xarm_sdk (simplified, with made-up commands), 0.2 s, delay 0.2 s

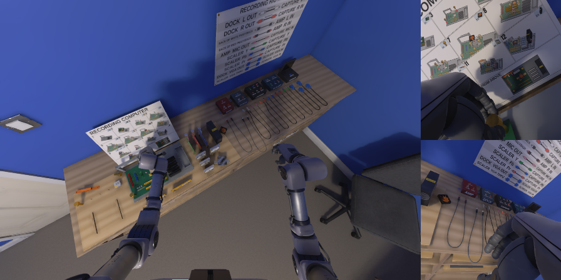R 432 -331 247, 0 0 -100, 100 2 0, 32, tips 15 23 124, 23 70 125, 5 70 126, -13 70 122, -33 70 109. L 491 359 72, -1 1 -100, -78 -62 0, 15, tips 19 -32 123, 22 -63 125, 5 -60 124, -12 -42 56, -27 -39 51. Base. Head 0 66. Camera 220 0 926, 41 0 -91, 0 -100 0
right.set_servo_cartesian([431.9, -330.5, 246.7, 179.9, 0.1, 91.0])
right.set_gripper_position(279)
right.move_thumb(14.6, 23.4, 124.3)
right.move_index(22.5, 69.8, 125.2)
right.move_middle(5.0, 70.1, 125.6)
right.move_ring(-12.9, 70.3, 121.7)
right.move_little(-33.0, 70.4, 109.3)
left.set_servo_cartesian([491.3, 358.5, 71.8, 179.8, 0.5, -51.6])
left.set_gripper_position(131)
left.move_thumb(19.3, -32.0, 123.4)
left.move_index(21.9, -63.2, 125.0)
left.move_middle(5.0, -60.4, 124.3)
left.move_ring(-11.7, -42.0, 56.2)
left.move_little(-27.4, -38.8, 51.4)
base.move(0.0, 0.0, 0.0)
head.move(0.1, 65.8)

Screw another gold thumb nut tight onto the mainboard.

right.set_servo_cartesian([432.4, -330.7, 247.0, 179.8, 0.1, 91.0])
right.set_gripper_position(282)
right.move_thumb(14.6, 23.5, 124.3)
right.move_index(22.6, 69.7, 125.2)
right.move_middle(5.0, 70.5, 125.2)
right.move_ring(-13.3, 70.3, 121.7)
right.move_little(-33.2, 70.2, 109.3)
left.set_servo_cartesian([492.2, 358.6, 72.0, 180.0, 0.2, -62.6])
left.set_gripper_position(2)
left.move_thumb(16.7, -68.0, 105.4)
left.move_index(19.9, -43.2, 117.0)
left.move_middle(5.0, -44.2, 116.3)
left.move_ring(-11.6, -42.1, 56.0)
left.move_little(-27.4, -39.8, 50.6)
base.move(0.0, 0.2, 0.0)
